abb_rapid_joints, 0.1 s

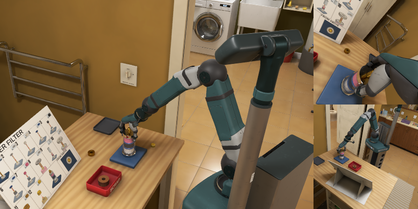R joints -7 21 117 6 0, 589 76 121, -1 0 -100, 99 11 -1, 52, tips 15 12 124, 21 79 125, 4 79 125. Torso joints 638. Base. Camera -398 858 1020, 62 -60 -50, -67 -74 5
MoveAbsJ [-6.6,20.6,116.9,5.8,0.1], vmax, fine, tool0;
g_MoveTo 52.3;
Set_thumb [15.3,11.7,124.3];
Set_index [20.8,79.2,124.9];
Set_middle [3.6,78.8,124.9];
Set_torso [638.0];
Set_base [0.0,0.0,0.0];

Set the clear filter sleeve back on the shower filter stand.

MoveAbsJ [-6.7,20.6,116.9,5.8,0.2], vmax, fine, tool0;
g_MoveTo 49.7;
Set_thumb [15.2,10.6,124.3];
Set_index [20.8,80.2,124.9];
Set_middle [3.7,79.8,125.0];
